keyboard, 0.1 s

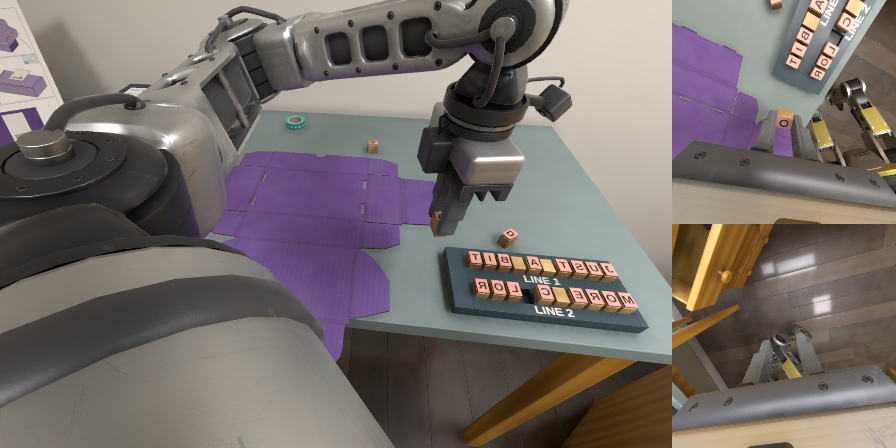R 403 272 -246, 0 100 0, -12 0 -99, 34. L 131 265 270, -1 100 0, 7 0 -100, 21. Base. Head 54 46. Camera 385, 0 72 70, 100 0 0

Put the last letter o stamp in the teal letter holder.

L> d25 f11 s10 e2 x21
